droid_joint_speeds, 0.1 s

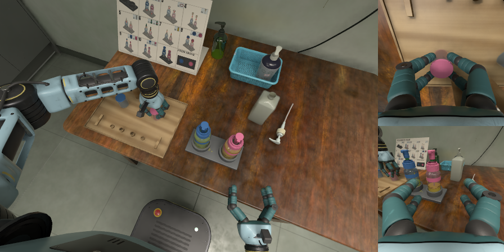R joints -61 52 -12 135 66 34 44, 325 -192 131, 94 33 -7, 33 -94 0, 82, tips 19 -49 131, 19 49 131, -19 49 131, -19 -49 131. L joints 67 43 -84 87 74 -80 -46, 505 211 50, -1 0 -100, 1 100 0, 19, tips 19 18 130, 19 -17 130, -19 -16 129, -19 18 130. Torso joints 677. Base. Camera 211 -41 711, 39 14 -91, 36 -93 1

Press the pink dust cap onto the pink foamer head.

[0.02, 0.00, -0.02, -0.02, -0.01, 0.01, 0.01, 0.26, 0.000, 0.000, 0.000, 0.000, 0.000, 0.000, 0.000, 0.000, 0.000, 0.000, 0.000, 0.000, 0.41, 0.10, -0.11, 0.23, 0.28, -0.21, 0.12, 0.96, 0.000, 0.000, 0.000, 0.000, 0.000, 0.000, 0.000, 0.000, 0.000, 0.000, 0.000, 0.000, 0.005, 0.000, 0.000, 0.00]
